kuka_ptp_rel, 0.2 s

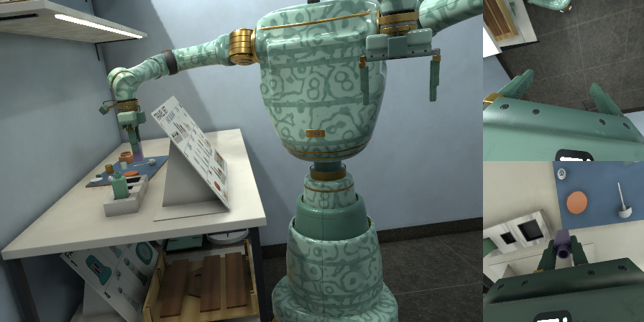R joints 119 97 -120 105 -125 99 42, 345 -541 121, -1 1 -100, -90 -44 1, 27. L joints 114 51 -97 107 138 -112 92, 468 245 256, 0 0 -100, 0 100 0, 110. Torso joints 314. Base. Camera 1255 268 369, -87 -42 -28, -40 91 -11

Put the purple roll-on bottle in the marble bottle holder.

R: PTP_REL {A1 -2.01, A2 -10.22, A3 -0.75, A4 -5.57, A5 6.22, A6 -4.82, A7 4.13}
R: GRIP(0.3)
L: PTP_REL {A1 -0.03, A2 -0.05, A3 0.00, A4 -0.08, A5 -0.01, A6 0.00, A7 -0.04}
